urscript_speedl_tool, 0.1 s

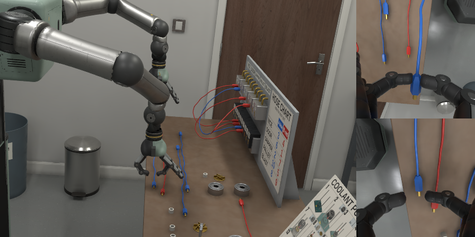R -21 776 1502, 5 100 -2, 100 -5 3, 25, tips 0 -23 129, 23 100 132, 0 21 130, -23 103 129. L -35 626 1946, 4 100 1, -100 4 -4, 7, tips 0 14 127, 23 -88 141, 0 -10 130, -23 -87 141. Base. Camera 818, 3 34 94, 100 -9 0

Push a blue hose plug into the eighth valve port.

speedl(in_tool([0.000, 0.000, 0.000, 0.00, 0.00, 0.00]), a=5) # right
rq_move(203) # right
set_thumb([0.000, 0.000, 0.000]) # right
set_index([0.000, 0.000, 0.000]) # right
set_middle([0.000, 0.000, 0.000]) # right
set_ring([0.000, 0.000, 0.000]) # right
speedl(in_tool([-0.002, -0.004, -0.001, 0.00, 0.00, 0.00]), a=5) # left
rq_move(255) # left
set_thumb([0.000, 0.000, 0.000]) # left
set_index([0.000, 0.000, 0.000]) # left
set_middle([0.000, 0.000, 0.000]) # left
set_ring([0.000, 0.000, 0.000]) # left
set_base([0.000, 0.000, 0.00])
